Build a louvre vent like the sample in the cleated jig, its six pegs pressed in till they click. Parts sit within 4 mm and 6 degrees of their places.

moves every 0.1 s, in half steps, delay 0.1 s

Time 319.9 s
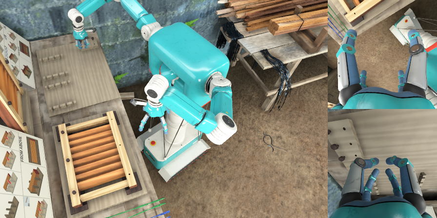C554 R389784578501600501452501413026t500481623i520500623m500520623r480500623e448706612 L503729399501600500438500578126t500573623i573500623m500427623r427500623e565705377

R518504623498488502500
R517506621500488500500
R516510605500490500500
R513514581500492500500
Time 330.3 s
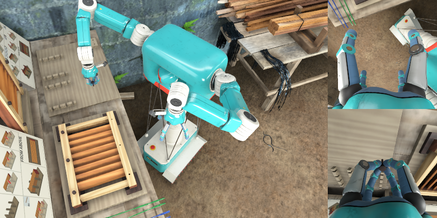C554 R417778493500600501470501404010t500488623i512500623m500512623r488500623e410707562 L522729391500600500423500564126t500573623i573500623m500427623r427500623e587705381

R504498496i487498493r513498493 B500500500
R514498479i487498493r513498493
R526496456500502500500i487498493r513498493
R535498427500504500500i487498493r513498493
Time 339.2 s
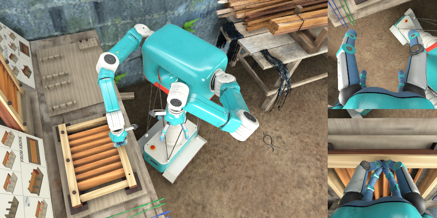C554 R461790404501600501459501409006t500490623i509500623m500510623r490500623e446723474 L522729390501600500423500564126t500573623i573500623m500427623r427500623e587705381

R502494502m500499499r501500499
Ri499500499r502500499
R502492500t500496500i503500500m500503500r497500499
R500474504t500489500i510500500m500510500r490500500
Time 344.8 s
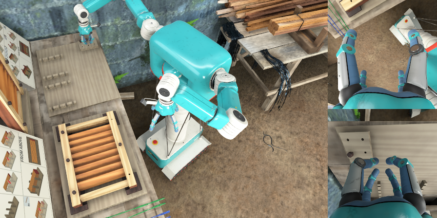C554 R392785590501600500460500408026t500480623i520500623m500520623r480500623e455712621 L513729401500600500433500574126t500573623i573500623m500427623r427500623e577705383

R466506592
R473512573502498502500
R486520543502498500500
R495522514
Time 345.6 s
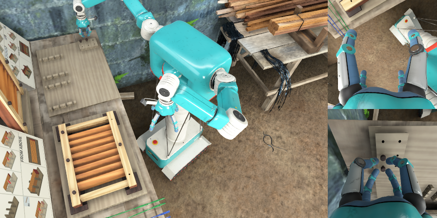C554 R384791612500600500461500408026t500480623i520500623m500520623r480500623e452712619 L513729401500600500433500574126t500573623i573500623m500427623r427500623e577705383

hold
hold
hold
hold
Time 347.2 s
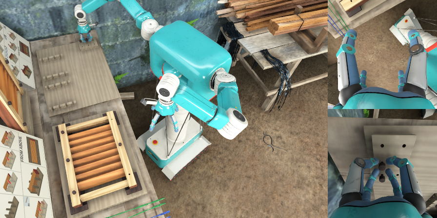C554 R384801611500600501462501407026t500480623i520500623m500520623r480500623e448713617 L514729401500600500433500574126t500573623i573500623m500427623r427500623e577705383

Rt500505500i494500500m500495500r506500500
Rt500505500i494500500m500494500r506500500
Rt500505500i494500500m500495500r506500500
Rt500505500i494500500m500494500r506500500
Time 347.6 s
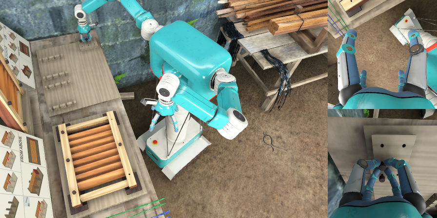C554 R384801611500600501462501407015t500486623i514500624m500515623r486500624e448713617 L513729401500600500433500574126t500573623i573500623m500427623r427500623e577705383

Rt500502499i496500498m500496498r504500498
Rt500505497i490500495m500491495r509500495
Rt500508495i486500491m500487492r514500491
Rt500509494i485500491m500486492r515500491
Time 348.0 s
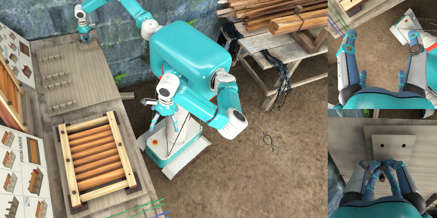C554 R384801611500600501462501407012t500487624i513500624m500513624r488500624e448713617 L513729401500600500433500574126t500573623i573500623m500427623r427500623e577705383

Rt500509495m500487493
Rr514500492
Rt500508496
hold
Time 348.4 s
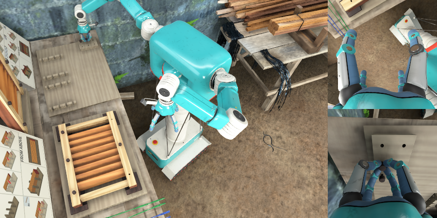C554 R384801611500600501462501407011t500488623i512500623m500512623r488500623e448713617 L513729401500600500433500574126t500573623i573500623m500427623r427500623e577705383

hold
R500476502
R502448500
R504416494e533500523
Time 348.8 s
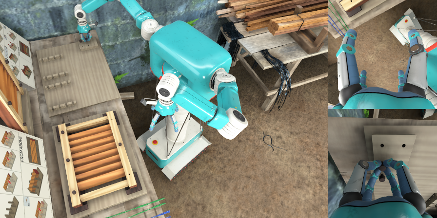C554 R384799611501600501462501407011t500488623i512500623m500512623r488500623e448713617 L513729401501600500433500574126t500573623i573500623m500427623r427500623e577705383

R507400484
R520416453
R532440418
R539468396
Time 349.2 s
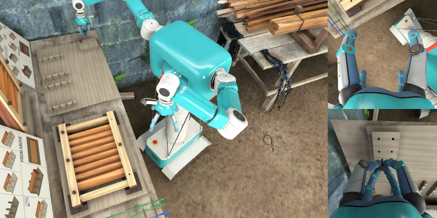C554 R386782607500600501462501407011t500488623i512500623m500512623r488500623e455712622 L514729401501600500433500574126t500573623i573500623m500427623r427500623e577705383

R541490390
R543500386
R543500384
R543500386
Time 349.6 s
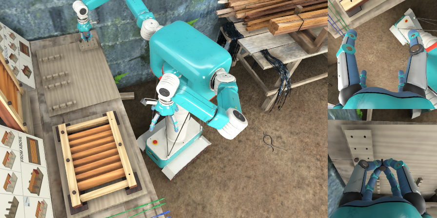C554 R395778583500600502462502407011t500488623i512500623m500512623r488500623e455711621 L513729401501600500433500574126t500573623i573500623m500427623r427500623e577705383

R543500388498502498500
R543498386
R543498386
R543500386
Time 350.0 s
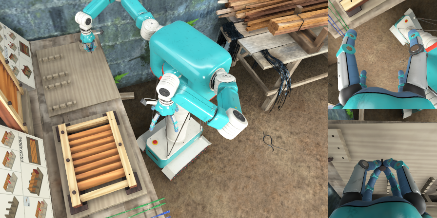C554 R404778559500600501461501408011t500488623i512500623m500512623r488500623e446711615 L514729401501600500433500574126t500573623i573500623m500427623r427500623e577705383

R543500386
R543498384e440492423
R545498386e444488414
R543496386e448490406
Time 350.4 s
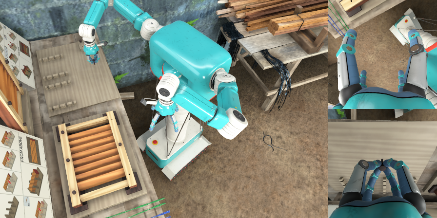C554 R413779534501600501461501408011t500488623i512500623m500512623r488500623e434710601 L513729401501600500433500574126t500573623i573500623m500427623r427500623e577705383

R543500388e453492398
R543498388e461492394
R545498388
R545498386498502500500
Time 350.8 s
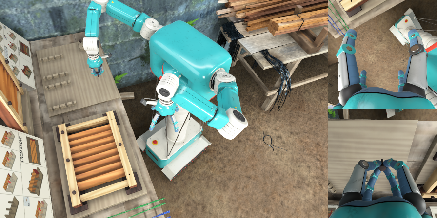C554 R422779509500600501461502408011t500488623i512500623m500512623r488500623e424708579 L513729401501600500433500574126t500573623i573500623m500427623r427500623e577705383

R543498386
R543498386
R543498388
R545498386e517502381
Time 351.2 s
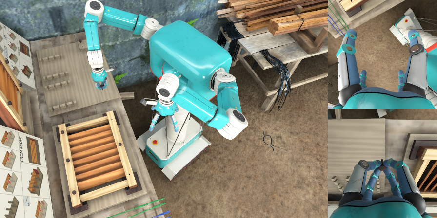C554 R431779485500600501460501408011t500488623i512500623m500512623r488500623e420709554 L513729401501600500433500574126t500573623i573500623m500427623r427500623e577705383

R545498386
R543498388
R543500390i486499492r514499493
R538502404i486499492r514499493
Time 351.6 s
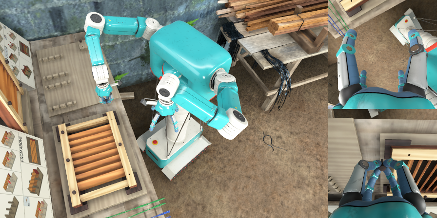C554 R440779460500600501461501408011t500488623i512500623m500512623r488500623e425710529 L514729401500600500433500574126t500573623i573500623m500427623r427500623e577705383

R531506423i486499492r514499493
R518512455i486499492r514499492e526510455
R509518482500502500500i486499492r514499492
R504510496i486499492r514499492
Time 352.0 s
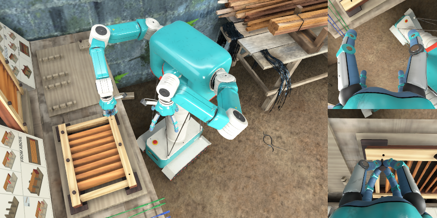C554 R446782443500600501460501408011t500488623i512500623m500512623r488500623e433714513 L514729401501600500433500574126t500573623i573500623m500427623r427500623e577705383

R500502500498500500500i486499492r514499493
R500498502i486499492r514499493
Ri486499492r514499493
Ri486499492r514499492
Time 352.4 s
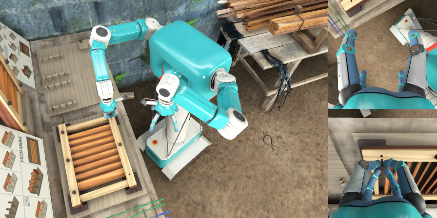C554 R446783442500600501460501408011t500488623i512500623m500512623r488500623e433715512 L513729401501600500433500574126t500573623i573500623m500427623r427500623e577705383

Ri486498492r514498492
Ri486498492r514498492
Ri486498493r514498493
Ri486498493r514498493
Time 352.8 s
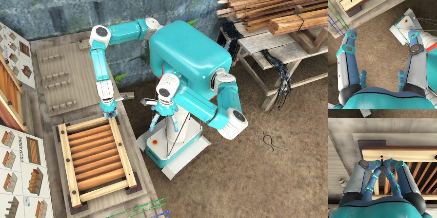C554 R446783442500600501460501408011t500488623i512500623m500512623r488500623e433715512 L513729401501600500433500574126t500573623i573500623m500427623r427500623e577705383

Ri486498493r514498493
Ri486498492r514498492
R502502502i486498492r514498492
R502506502502502500500i486498492r514498492
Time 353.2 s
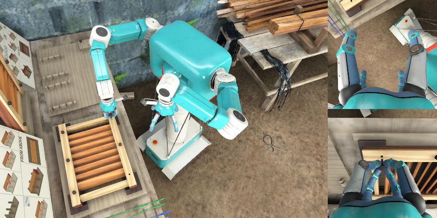C554 R446783442500600501460501408011t500488623i512500623m500512623r488500623e433715512 L513729401501600500433500574126t500573623i573500623m500427623r427500623e577705383

R502508504i486498492r514498492
R502506502i486498493r514498493
R502506502i486498493r514498493
R502506502i486498493r514498493
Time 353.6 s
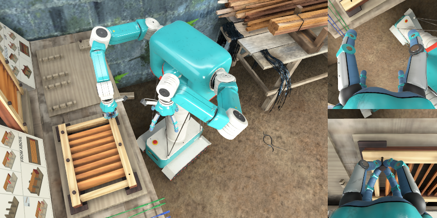C554 R446785443501600502459502409011t500488623i512500623m500512623r488500623e433716512 L513729401501600500433500574126t500573623i573500623m500427623r427500623e577705383

R502506502i486498492r514498492
R502506500i486498492r514498492
R502506500i486498492r514498492
R502506502i486498492r514498492
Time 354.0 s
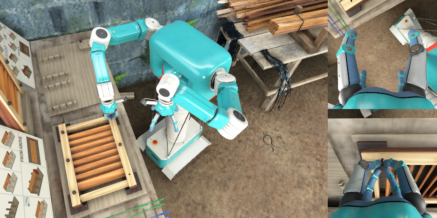C554 R447787443500600502459502409011t500488623i512500623m500512623r488500623e433717511 L513729401501600500433500574126t500573623i573500623m500427623r427500623e577705383

R502508502i486498492r514498492
R502508502i486498493r514498493
R502508502i486498493r514498493
R502508504i486498493r514498493
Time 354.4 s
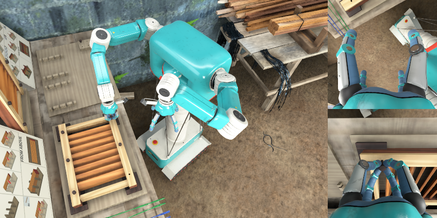C554 R447789443500600501459501409011t500488623i512500623m500512623r488500623e433718511 L514729401501600500433500574126t500573623i573500623m500427623r427500623e577705383

R502508504i486498492r514498492
Ri486498492r514498493
Ri486498492r514498493
Ri486498493r514498493
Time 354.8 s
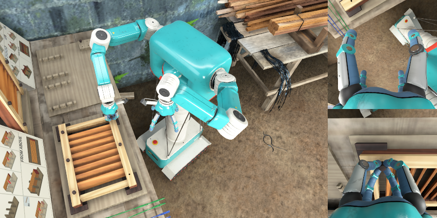C554 R447791443500600501459501409010t500488623i512500623m500512623r488500623e433719511 L513729401501600500433500574126t500573623i573500623m500427623r427500623e577705383

Ri486498492r514498492
Rt500505498i492499496m500493496r508499496
Rt500501500i499500500m500499500r501500500
Rt500499500i501500500m500501500r499500500
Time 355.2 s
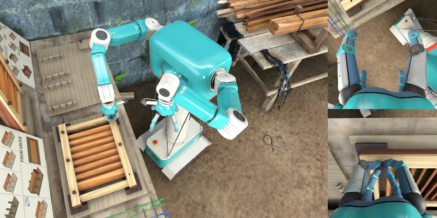C554 R447791443500600501459501409011t500488623i512500623m500512623r488500623e433719511 L514729401501600500433500574126t500573623i573500623m500427623r427500623e577705383

Rt500497500i502500500m500502500r497500500
Rt500496499i503500499m500503499r497500499
Rm500503500r497500500
Rt500499500i503500500m500503500r497500500
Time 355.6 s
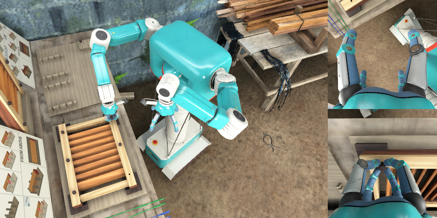C554 R447791443501600502459502409016t500485623i514500623m500514623r485500623e432719511 L513729401501600500433500574126t500573623i573500623m500427623r427500623e577705383

hold
R502490500
R502480500
R500472500t500499500
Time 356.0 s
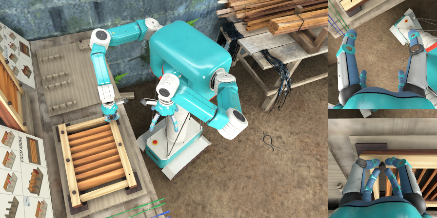C554 R447790443501600502459502409020t500484623i517500623m500517623r483500623e433719511 L513729401501600500433500574126t500573623i573500623m500427623r427500623e577705383

R500474502
R500480502
hold
hold
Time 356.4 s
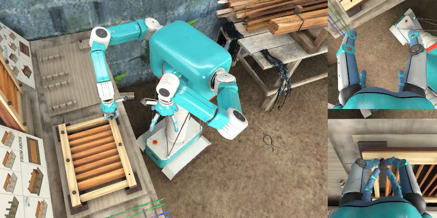C554 R447786443500600501459501409021t500483623i517500623m500517623r483500623e433717512 L513729401501600500433500574126t500573623i573500623m500427623r427500623e577705383

hold
R502496500t500504500i495500500m500495500r506500500
R502494500
Rt500504500i494500500m500495500r506500500
Rt500504501i495500500m500495500r505500500
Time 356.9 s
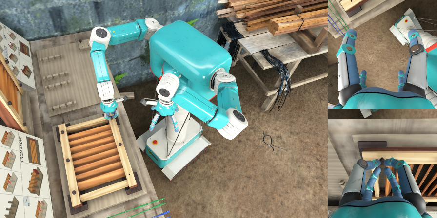C554 R447785443500600502459502409014t500486623i514500624m500514623r487500624e433716512 L514729401501600500433500574126t500573623i573500623m500427623r427500623e577705383

Rt500504501
R500498502t500503498i494500497m500494497r507500497
R502504502t500502499i499500499m500499499r501500499
R502508502t500501500
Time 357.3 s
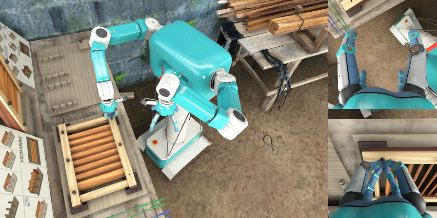C554 R447785443500600501459501409005t500490623i508500623m500509622r492500623e433716512 L514729401501600500433500574126t500573623i573500623m500427623r427500623e577705383

R502514502i501500501m500501501
R500516502m500500501
R502518502
R500524502
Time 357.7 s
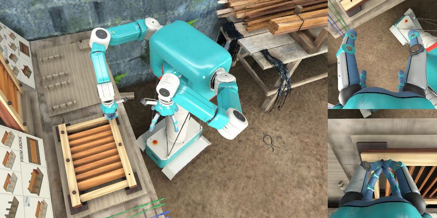C554 R447788443500600501459501409006t500491623i509500623m500510623r491500623e432718511 L514729401500600500433500574126t500573623i573500623m500427623r427500623e577705383

R500528502
R500528500r500500501e502510496
R500520502
hold
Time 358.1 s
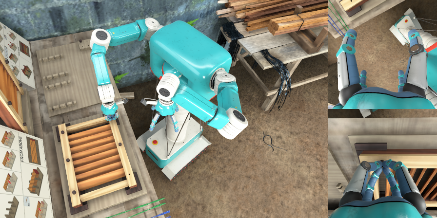C554 R447791443500600501459501409005t500491623i509500623m500510623r491500623e433719511 L514729401500600500433500574126t500573623i573500623m500427623r427500623e577705383

R500502502
R500488502
R500486502
hold
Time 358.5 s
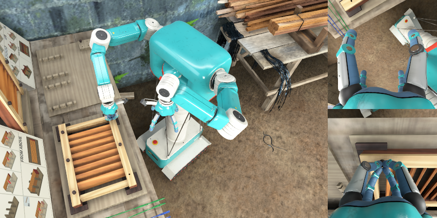C554 R447790443500600502459502409006t500491623i509500623m500510623r491500624e433719511 L513729401501600500433500574126t500573623i573500623m500427623r427500623e577705383

hold
hold
R500476504t500496500i504500500m500504500r496500500
R497456514t500490500i510500500m500510500r490500500
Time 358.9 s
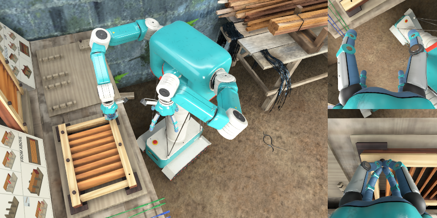C554 R447789443500600502459502409006t500491623i509500623m500510623r491500624e433718511 L513729401501600500433500574126t500573623i573500623m500427623r427500623e577705383

R480458549i510500500
R462476588e460472580
R453490608r496500500e456476598
R451496614t500499500
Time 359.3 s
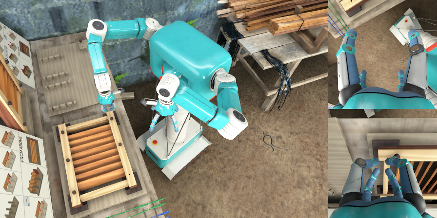C554 R441782456500600501459501409024t500481623i519500623m500519623r482500624e428713521 L513729401501600500433500574126t500573623i573500623m500427623r427500623e577705383

R453500612
R453502612
R451502614502498500500e485496613
R451502614e495494612
